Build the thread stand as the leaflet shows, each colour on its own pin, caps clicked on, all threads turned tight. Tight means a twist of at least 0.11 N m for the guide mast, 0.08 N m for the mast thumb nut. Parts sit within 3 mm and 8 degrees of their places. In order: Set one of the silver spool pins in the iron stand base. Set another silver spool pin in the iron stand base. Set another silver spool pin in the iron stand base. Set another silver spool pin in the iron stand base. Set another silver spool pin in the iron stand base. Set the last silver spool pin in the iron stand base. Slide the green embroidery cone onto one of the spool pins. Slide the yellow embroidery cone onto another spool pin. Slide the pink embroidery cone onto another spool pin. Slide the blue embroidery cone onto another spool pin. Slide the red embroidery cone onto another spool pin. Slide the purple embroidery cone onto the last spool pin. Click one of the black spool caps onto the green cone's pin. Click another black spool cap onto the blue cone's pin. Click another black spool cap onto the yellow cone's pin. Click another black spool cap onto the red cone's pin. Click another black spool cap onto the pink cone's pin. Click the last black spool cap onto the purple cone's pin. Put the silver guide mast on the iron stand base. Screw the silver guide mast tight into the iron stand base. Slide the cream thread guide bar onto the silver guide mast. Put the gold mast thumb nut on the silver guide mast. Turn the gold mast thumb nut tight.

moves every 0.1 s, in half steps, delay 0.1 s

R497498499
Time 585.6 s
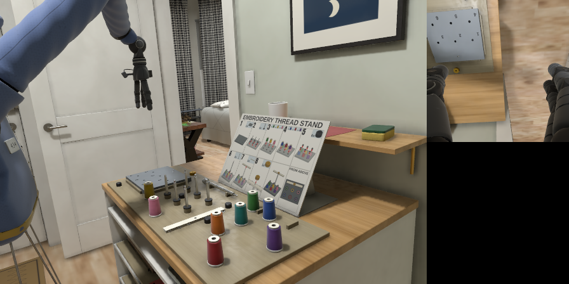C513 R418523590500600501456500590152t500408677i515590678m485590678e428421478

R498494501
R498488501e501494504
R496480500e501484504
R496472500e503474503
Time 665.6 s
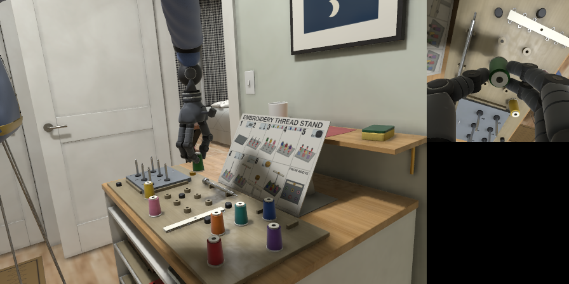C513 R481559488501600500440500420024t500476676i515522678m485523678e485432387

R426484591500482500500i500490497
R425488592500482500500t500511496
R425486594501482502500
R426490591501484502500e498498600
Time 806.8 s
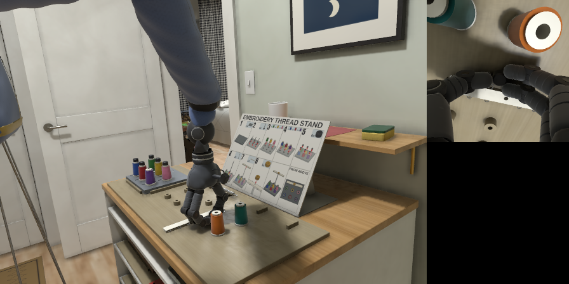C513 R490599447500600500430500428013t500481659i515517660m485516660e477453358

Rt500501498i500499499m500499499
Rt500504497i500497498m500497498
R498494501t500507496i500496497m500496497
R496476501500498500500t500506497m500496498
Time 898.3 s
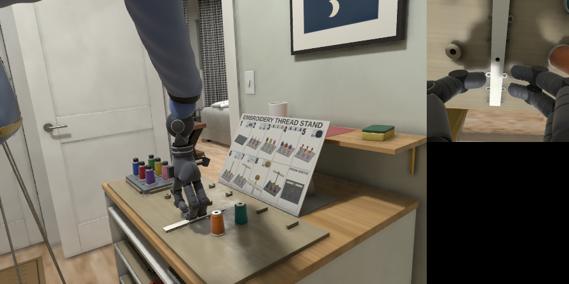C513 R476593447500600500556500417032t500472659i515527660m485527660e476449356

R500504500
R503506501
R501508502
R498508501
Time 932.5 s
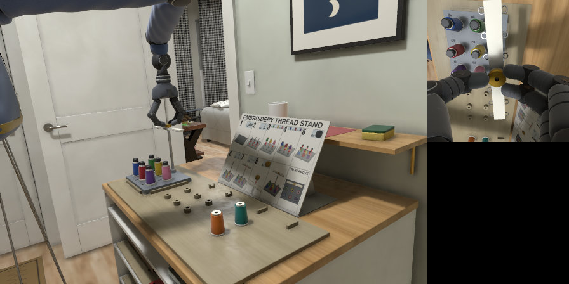C513 R449544556500600501583500556018t500476659i515516661m485516660e481435456

R496496500t500503499i500496498m500497499e496488506
Rt500499500i500501500m500501500e496482506
Rt500498500i500502500m500502500
R497496499t500497500i500503500m500503500
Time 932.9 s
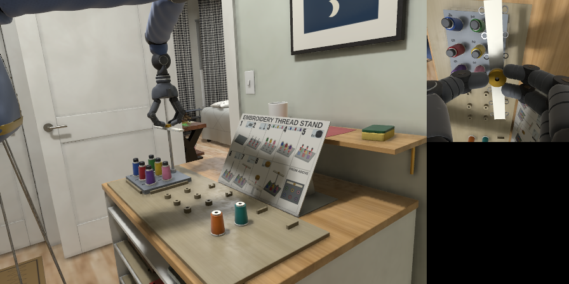C513 R449544556500600500583500556019t500475659i515517661m485517660e480433456

Rt500496500i500504500m500504500
Rt500494499i500510499m500509500
Rt500498499
R496498501500494500500i500506499e496488506
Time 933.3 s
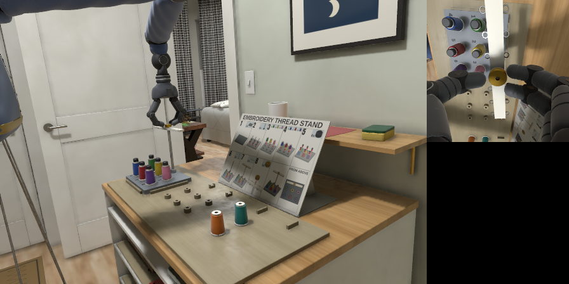C513 R449543556500600500583500556030t500470659i515523661m485523660e480432456

R496498501500466500500t500502500e493470509
R496496501500434500500
R498496501500414500500i500499500e494474507
R498498501500404500500
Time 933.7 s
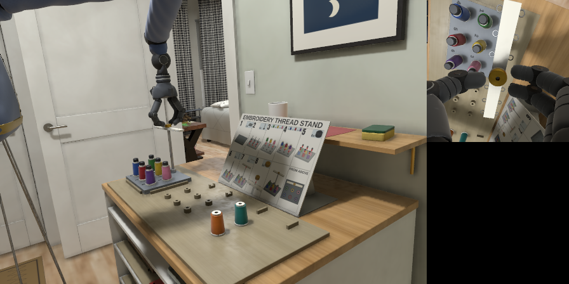C513 R449543556500600500561500579033t500471659i515527660m485527660e479427457

R498498501500400500500e492470507
R496498501500398500500
R498496501500398500500e490468508
R498498501501396502500
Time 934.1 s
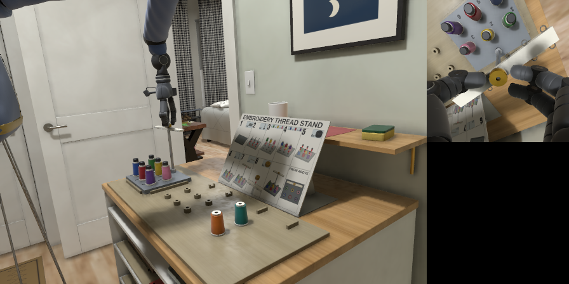C513 R449544556501600500493500600032t500472659i515526660m485527660e478421459

R498496501501396502500e490470508
R496498500500398500500
R496496501500400500500e486466514
R496500501498404501500e494486507
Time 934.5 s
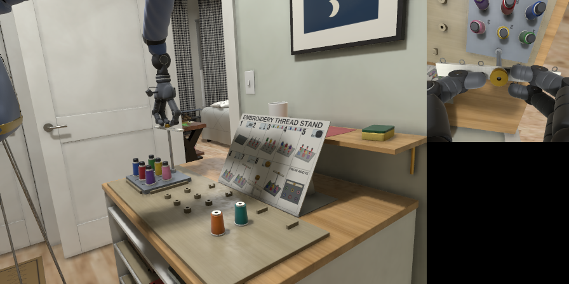C513 R449544556500600500427500569032t500472659i515526660m485527660e476414460

R498496501500406500500
R497500499501406502500
R498498501501402502500e485468512
R496498501500398500500
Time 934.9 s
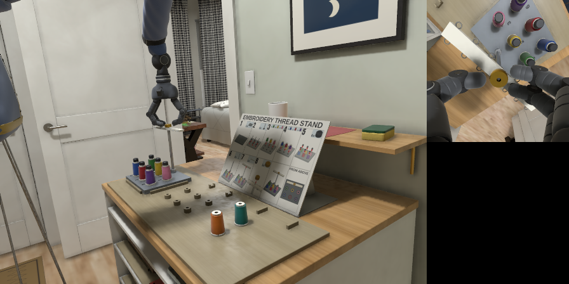C513 R449544556500600500400500507032t500472659i515526660m485527660e474409462

R496496501500396500500
R496496501500398500500e484468513
R498496501501398502500
R498498501501398502500e479464517
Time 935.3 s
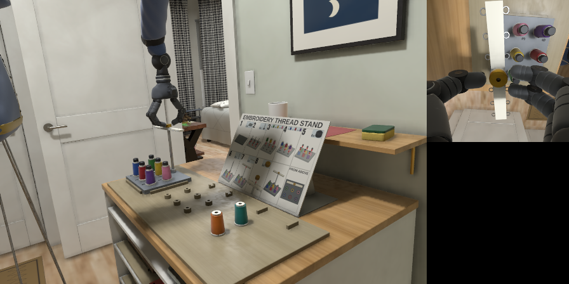C513 R449544556500600500422500437032t500472659i515526660m485527660e470401465

R498498501500396500500
R498496501500396500500
R496496501501398502500e477468518
R498498501501398502500
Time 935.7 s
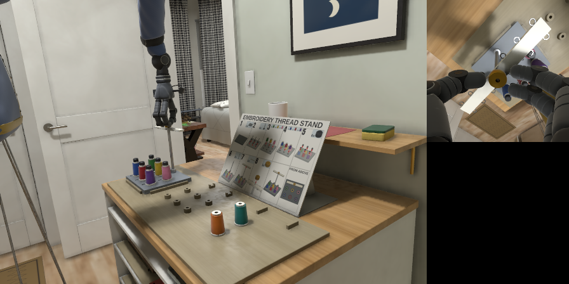C513 R449544556500600499486499401032t500472659i515526660m485527660e465393469

R498498501503396501500
R496498501500394500500e470466523
R496496501500392500500
R496496501500392500500e463464527
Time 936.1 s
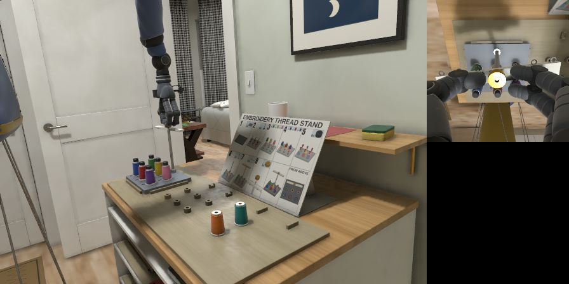C513 R449544556500600499558499419032t500472659i515526660m485527660e459385473

R498498501501392502500
R498496501501392502500e462468528
R497498499501392502500
R498496501500392500500
